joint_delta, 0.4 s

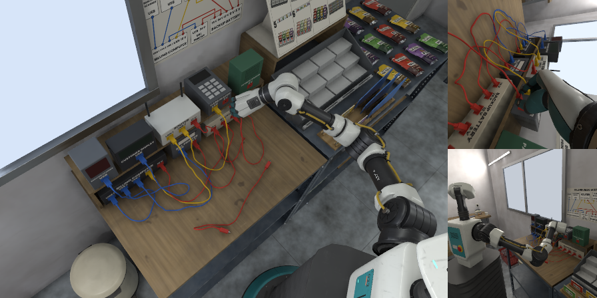R joints 21 61 94 76 -60 -75, 556 -510 1002, 59 -34 -73, 47 88 -3, 0, tips 16 37 124, 17 58 126, 7 45 63, -10 43 56, -22 42 51. Torso joints 332. Base. Camera 374 210 1967, 14 -49 -86, -93 -35 5

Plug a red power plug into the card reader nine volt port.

R495497497494524501501t501512496i501487495m500500500r500500500l501500500 B500500500
